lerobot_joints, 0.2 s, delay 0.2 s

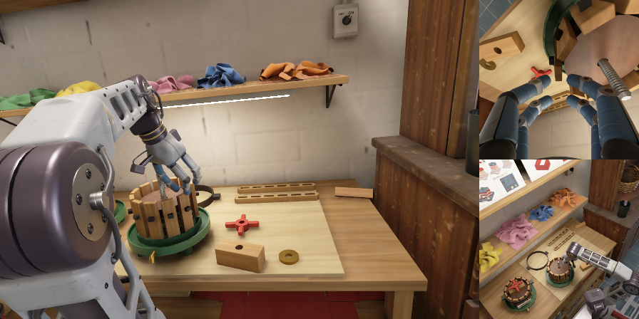R joints -12 -25 112 -15 76 -46, 586 2 195, 35 -19 -92, 50 86 1, 22, tips 18 -19 147, 18 19 147, -18 19 147, -18 -19 147. Torso joints 14. Base. Camera -54 -240 458, 94 14 -31, 11 -99 -11
{"j1.pos": -12.5, "j2.pos": -25.4, "j3.pos": 112.1, "j4.pos": -15.4, "j5.pos": 75.7, "j6.pos": -45.7, "grip.pos": 18, "thumb_x.pos": 18.3, "thumb_y.pos": -19.3, "thumb_z.pos": 146.5, "index_x.pos": 18.4, "index_y.pos": 19.1, "index_z.pos": 146.6, "middle_x.pos": -18.4, "middle_y.pos": 18.8, "middle_z.pos": 146.5, "ring_x.pos": -18.4, "ring_y.pos": -19.1, "ring_z.pos": 146.6, "t1.pos": 13.6, "forward.pos": 0.0, "left.pos": 0.0, "turn_left.pos": 0.0}

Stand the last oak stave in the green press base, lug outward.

{"j1.pos": -12.5, "j2.pos": -25.2, "j3.pos": 111.1, "j4.pos": -15.4, "j5.pos": 76.6, "j6.pos": -45.9, "grip.pos": 18, "thumb_x.pos": 18.4, "thumb_y.pos": -20.1, "thumb_z.pos": 146.7, "index_x.pos": 18.4, "index_y.pos": 18.9, "index_z.pos": 146.7, "middle_x.pos": -18.4, "middle_y.pos": 18.1, "middle_z.pos": 146.7, "ring_x.pos": -18.4, "ring_y.pos": -18.5, "ring_z.pos": 146.6, "t1.pos": 13.6, "forward.pos": 0.0, "left.pos": 0.0, "turn_left.pos": 0.0}
